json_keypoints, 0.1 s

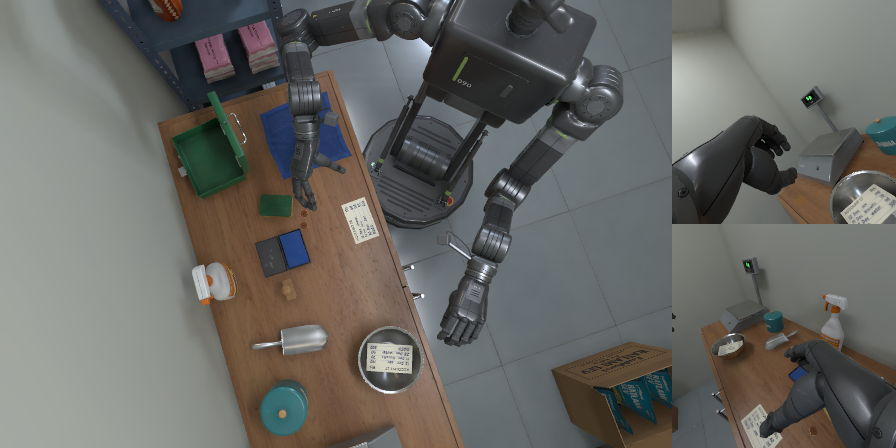R 438 -229 1122, 17 68 -72, 98 -20 4, 96, tips 15 -12 123, 21 106 124, 4 106 125, -13 107 122, -28 104 102. L 617 163 1151, 75 4 -66, -66 -5 -75, 26, tips 15 -26 124, 21 -67 125, 4 -68 125, -12 -68 121, -28 -70 110. Camera 634 -110 2155, -12 -6 -99, -45 89 0
{"right": {"points": [417.4, -310.4, 1208.1, 380.8, -217.3, 1120.1, 494.3, -240.8, 1124.5], "thumb": [15.0, -12.0, 123.1], "index": [21.1, 105.7, 124.2], "middle": [4.0, 106.3, 125.3], "ring": [-12.5, 106.7, 121.6], "little": [-28.1, 104.4, 102.2]}, "left": {"points": [527.6, 158.8, 1230.9, 602.1, 162.0, 1134.1, 632.8, 164.4, 1168.8], "thumb": [15.0, -26.1, 124.5], "index": [21.1, -67.4, 125.4], "middle": [4.0, -67.6, 125.0], "ring": [-12.0, -68.0, 121.5], "little": [-28.0, -69.7, 109.5]}}

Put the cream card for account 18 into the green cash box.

{"right": {"points": [420.2, -271.9, 1169.0, 382.1, -193.9, 1067.9, 495.9, -215.1, 1075.1], "thumb": [14.9, -12.0, 123.1]}, "left": {"points": [527.7, 158.9, 1230.9, 602.4, 161.9, 1134.2, 632.7, 164.3, 1168.7], "thumb": [14.9, -26.2, 124.5], "ring": [-12.0, -68.1, 121.4], "little": [-27.9, -69.8, 109.5]}}
